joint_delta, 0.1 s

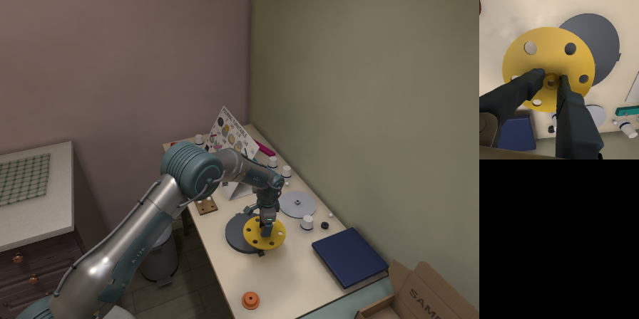R joints -39 56 77 6 43 37, 546 442 119, 0 10 -100, 3 99 10, 26. Torso joints 278. Base. Camera 334 -298 1022, 13 78 -61, 99 -16 0

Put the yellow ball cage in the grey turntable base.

R456507465497525547474 B500500500
